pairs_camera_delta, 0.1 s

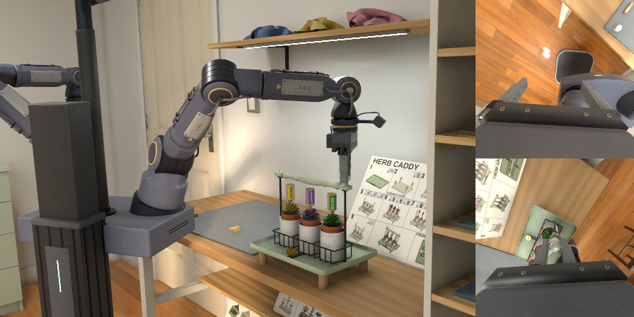R 278 48 1340, 4 99 17, -37 17 -91, 24. L -563 -64 1849, 4 99 17, 92 3 -39, 110. Base. Camera 564, -4 -99 -17

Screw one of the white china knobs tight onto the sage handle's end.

R: position x=+0 y=+2 z=+1 rotation rx=+1.1 ry=+28.9 rz=+4.9 grip=-24 | L: position x=+0 y=+0 z=+0 | base forward=+0 left=+0 turn_left=+0.0
